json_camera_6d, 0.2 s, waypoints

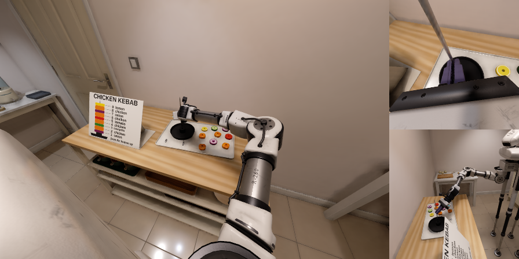R -87 -88 845, -19 -4 98, 97 -15 18, 5. Base. Camera 608, 0 -78 -63
{"arm": {"position": [-0.087, -0.088, 0.845], "rotation": [-0.137, -0.988, -0.068, 0.973, -0.147, 0.181], "gripper": 0.005}, "base": [0.000, 0.000, 0.000]}

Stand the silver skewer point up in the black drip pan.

{"arm": {"position": [-0.085, -0.083, 0.848], "rotation": [-0.136, -0.988, -0.069, 0.973, -0.146, 0.181], "gripper": 0.000}, "base": [0.000, 0.000, 0.000]}
